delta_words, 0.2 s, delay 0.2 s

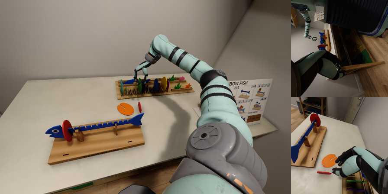R 25 367 490, 17 90 -39, -95 25 16, 16, tips 13 25 105, 18 54 106, 4 53 106. L -542 475 -292, -35 84 41, -75 1 -66, 10, tips 13 -28 104, 18 -51 105, 3 -51 105. Base. Head -45 37. Camera 1327, 9 69 72, 99 -13 0

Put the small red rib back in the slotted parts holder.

R down 46 away 1 tipnear 3 ccw 8 tipleft 6 open 1t500500500i500500500m500500499 L right 0 open 1t500500500i500500500m500500500 B500500500 E500500
